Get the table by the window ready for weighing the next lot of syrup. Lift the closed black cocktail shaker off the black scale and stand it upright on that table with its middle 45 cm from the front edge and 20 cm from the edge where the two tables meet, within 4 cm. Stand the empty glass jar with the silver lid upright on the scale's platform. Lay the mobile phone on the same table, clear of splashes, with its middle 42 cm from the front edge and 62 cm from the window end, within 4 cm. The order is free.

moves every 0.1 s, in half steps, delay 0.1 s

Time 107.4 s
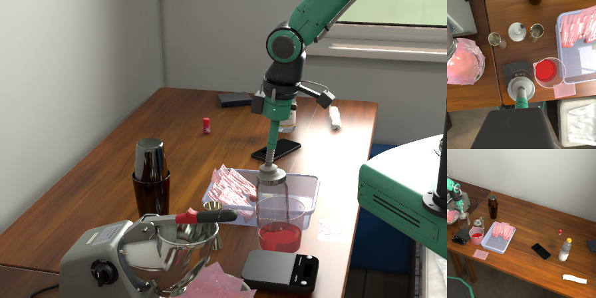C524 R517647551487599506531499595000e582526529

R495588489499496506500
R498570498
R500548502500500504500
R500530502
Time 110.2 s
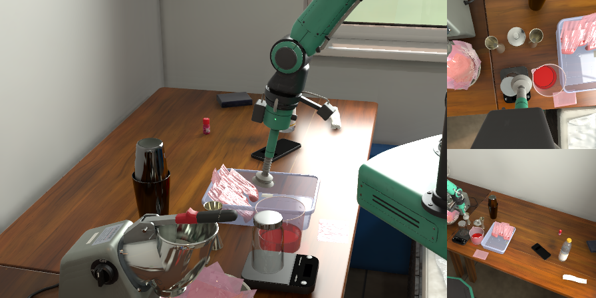C524 R516652558480598506528499596040e580528532

R511496614507502505500
R511496614509502505500
R513496614510504503500
R513496612510504503500
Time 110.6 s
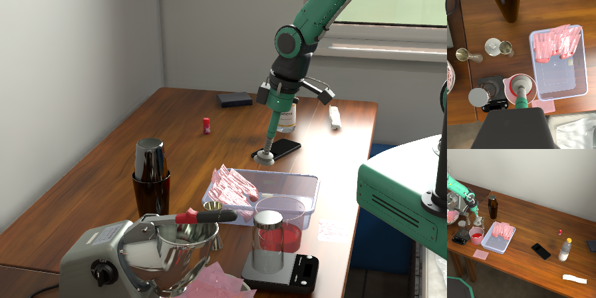C524 R518651582477597511529496596040e580530541

R513496614510502503500
R513496612512502503500
R513496612512504503500
R511496612512504503500
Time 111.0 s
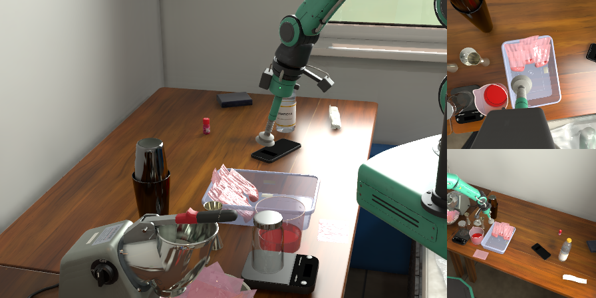C524 R520650606475595517531491595040e578533551

R511496614512504503500
R513496614512504501500
R513496612512504501500
R513496612512502499500
